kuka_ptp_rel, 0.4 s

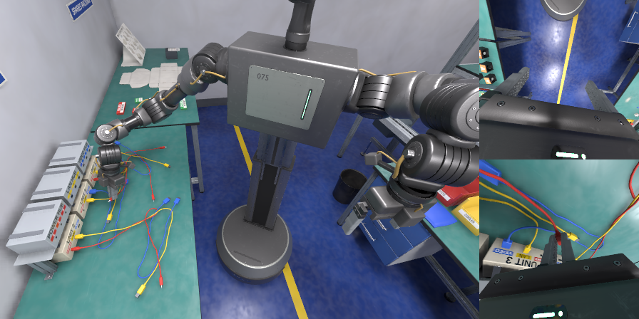R joints -7 46 18 82 -67 -39 67, 395 -604 69, 32 -5 -95, 17 98 1, 10. L joints 133 44 -118 133 -73 24 -157, 401 292 452, 0 0 -100, -48 88 0, 110. Torso joints 927. Camera 735 75 883, -67 -21 -71, -35 93 5

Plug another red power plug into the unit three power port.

R: PTP_REL {A1 10.30, A2 -4.55, A3 -1.54, A4 -9.94, A5 7.23, A6 -14.85, A7 15.49}
R: GRIP(0.0)
